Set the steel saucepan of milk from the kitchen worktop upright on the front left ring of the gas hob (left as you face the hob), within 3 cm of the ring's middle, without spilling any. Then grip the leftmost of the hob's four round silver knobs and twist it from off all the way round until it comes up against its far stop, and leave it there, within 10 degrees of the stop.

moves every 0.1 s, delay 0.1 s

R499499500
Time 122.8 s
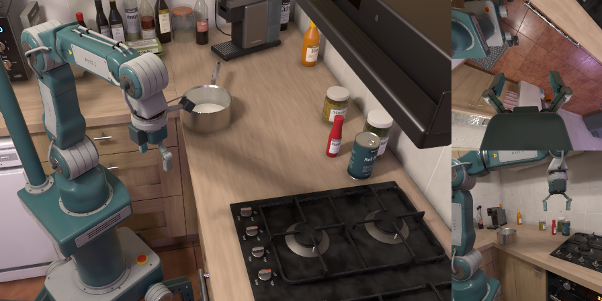C540 R465648417500600500570500429070

R500500506
R501502515
R503506528499499500500
R505509540499498500500
R506511550498497501500
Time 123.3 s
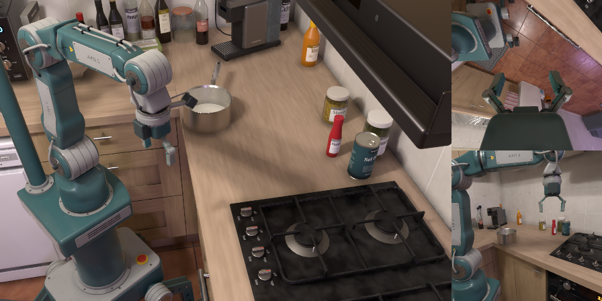C540 R466651426500600499571499429070

R507513556496495502500
R507513558496494502500
R507513558496493502500
R506513558495493503500
R507513558495493503500
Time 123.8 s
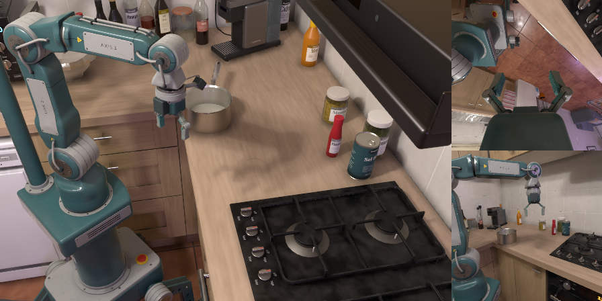C540 R471659456497600491578497437070

R508513558496493502500
R508513558496493502500
R507513558495493503500
R507513558495492503500
R508514558496492503500
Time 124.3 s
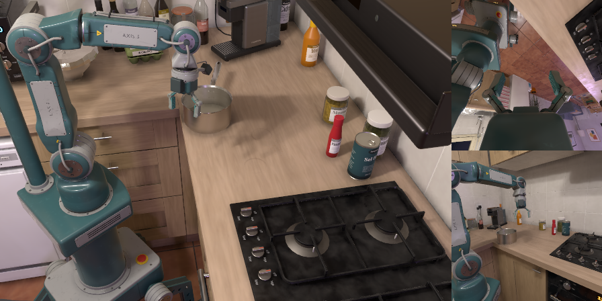C540 R475666487493598480585496448070

R508514558496493503500
R508514559496493503500
R508513559496493502500
R509514560495493502500
R508514560495493503500
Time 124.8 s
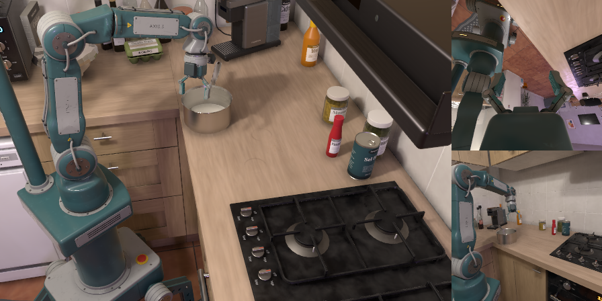C540 R480674519492595471592496461070

R508515559495493503500
R508515558496492503500
R509515559496492503500
R509515558495493503500
R508516558495493503500
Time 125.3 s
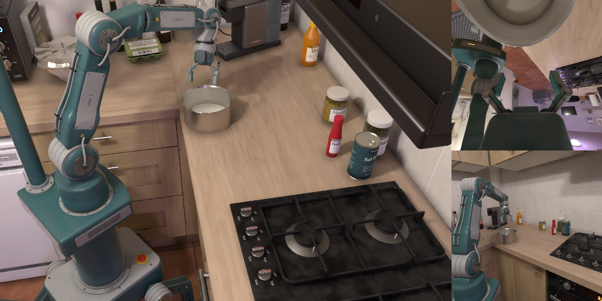C540 R485683554491591459597498475070

R508516557496494502500
R508517556497495502500
R507517552
R506516542500499501500
R505513529500499500500
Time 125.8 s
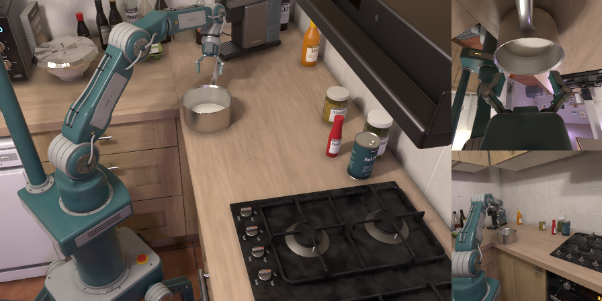C540 R489691581492588454598500483070

R503510518
R502506509
R501503503
R501501501
hold
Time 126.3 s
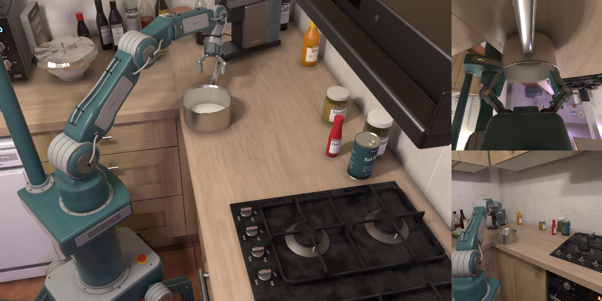C540 R490696589492588453599500483070

hold
hold
hold
hold
R500498497
R500497497
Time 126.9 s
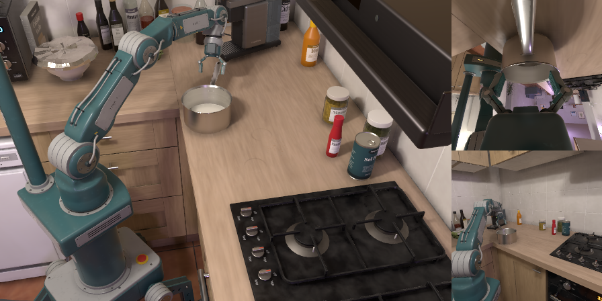C540 R490696589492588453599500483070

hold
hold
hold
R500505499499500500500
R501512499497500501492
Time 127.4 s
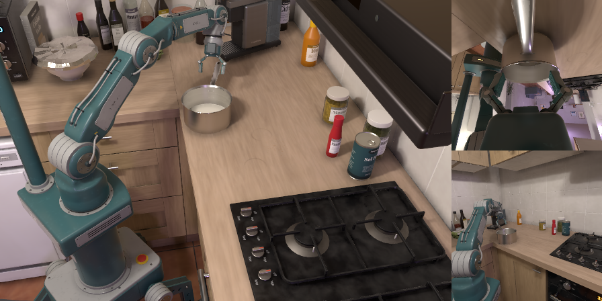C540 R490696589492588453599500483070

R502521500495500501500
R502526500495499501470
R501528500
R500526499499500500481
R499519498
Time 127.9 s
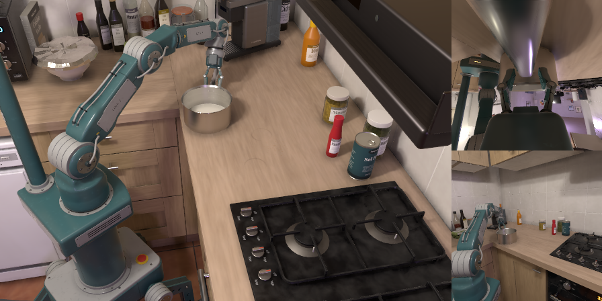C540 R491711590491584447599500484035

R499512498
R500505499
hold
hold
R500498498501500500464
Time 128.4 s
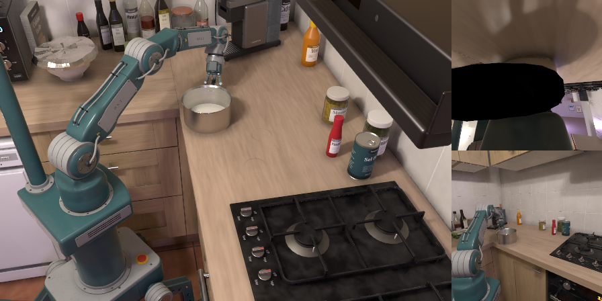C540 R491714590491584447599500484036

hold
hold
hold
hold
hold
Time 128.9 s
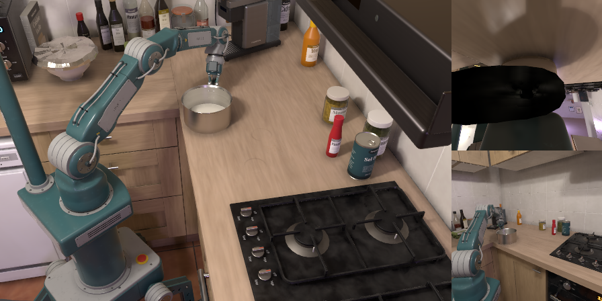C540 R491715590491585448599500484004

hold
R500492498
R500486498
R501479497
R501476495
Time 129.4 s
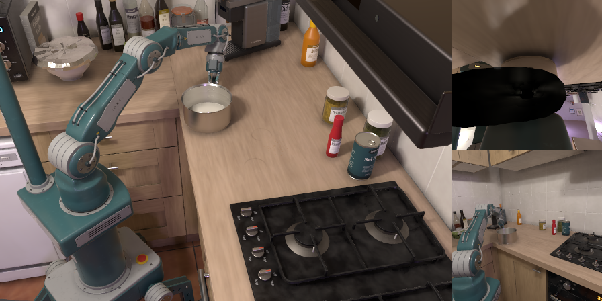C540 R491711589492586450599500484004

R502474494497500500500
R504473491
R507475486
R509478482
R510482479
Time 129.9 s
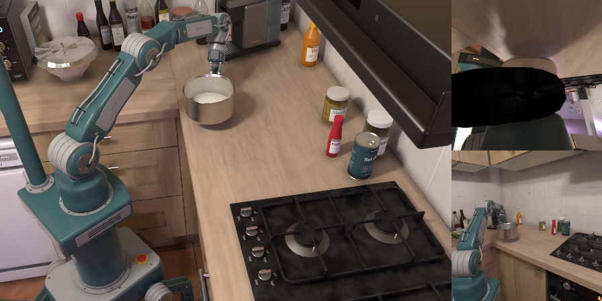C540 R494700585492586449599500484004

R510485478497500501500
R508489482
R505493487
R503495493497500500500
hold
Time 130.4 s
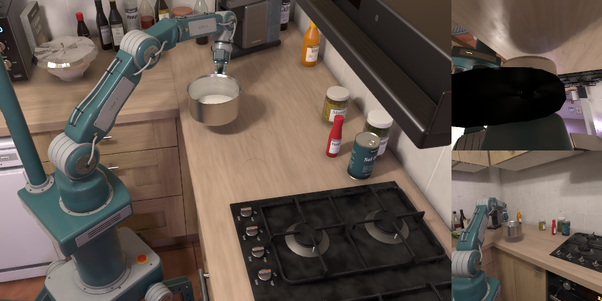C540 R498696576491586449599500484004

R499497499496500500500
hold
hold
hold
hold
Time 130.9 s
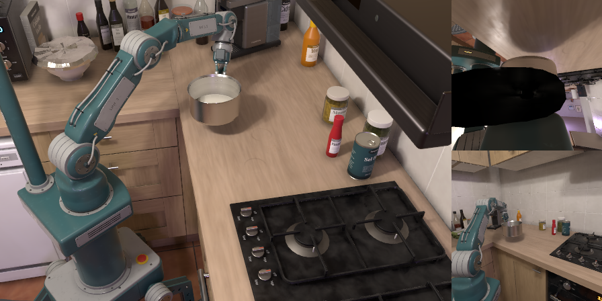C540 R498696576492585448599500484004

R499496498497500501500
hold
hold
hold
R502496493
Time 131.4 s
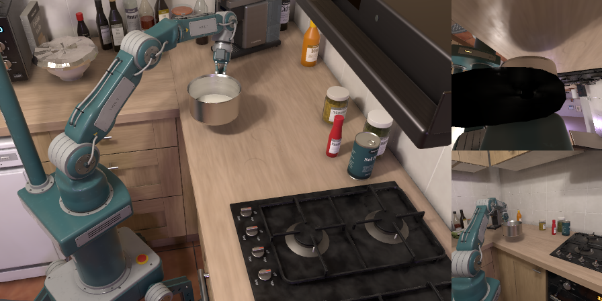C540 R498696576491585448599500484004

R506496487
R510495479
R513495472
R517494464497499500500
R519494459
